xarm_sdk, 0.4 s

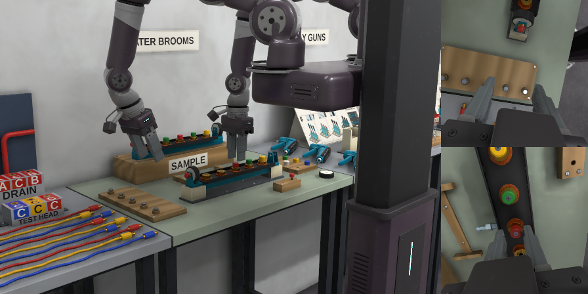R 385 -10 902, 1 0 -100, -100 0 -1, 29. L 385 310 959, -4 -38 -92, -100 -2 5, 60. Base. Camera -739 1107 1298, 71 -66 -23, -68 -73 0
right.set_servo_cartesian([384.8, -10.4, 901.7, -179.4, 0.2, -89.8])
right.set_gripper_position(266)
left.set_servo_cartesian([385.0, 309.5, 959.0, 176.8, -22.2, -87.9])
left.set_gripper_position(540)
base.move(0.0, 0.0, 0.0)

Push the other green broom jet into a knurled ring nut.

right.set_servo_cartesian([406.8, -95.9, 917.2, -179.5, 0.1, -89.9])
right.set_gripper_position(294)
left.set_servo_cartesian([384.8, 309.1, 959.2, 176.8, -22.1, -87.9])
base.move(0.0, -0.2, 0.0)
